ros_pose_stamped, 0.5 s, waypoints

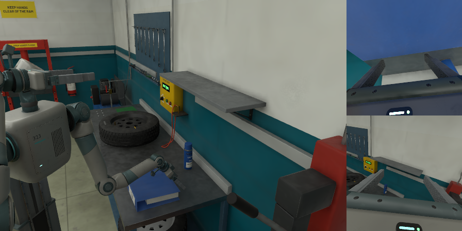R 402 -58 1716, 34 94 -7, 94 -34 5, 128. L 508 627 862, 43 43 -79, -71 71 0, 128. Camera 1006 -715 1890, -35 87 -36, 93 37 0
right_pose: {position: {x: 0.4023, y: -0.0581, z: 1.7165}, orientation: {x: -0.588, y: -0.435, z: -0.567, w: 0.378}}
right_gripper: {position: 0.1280}
left_pose: {position: {x: 0.5082, y: 0.6272, z: 0.8618}, orientation: {x: -0.361, y: 0.875, z: 0.125, w: 0.299}}
left_gripper: {position: 0.1280}

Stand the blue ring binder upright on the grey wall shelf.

right_pose: {position: {x: 0.4022, y: -0.0582, z: 1.7165}, orientation: {x: -0.588, y: -0.435, z: -0.568, w: 0.378}}
left_pose: {position: {x: 0.4901, y: 0.5607, z: 0.8488}, orientation: {x: -0.311, y: 0.892, z: 0.108, w: 0.310}}
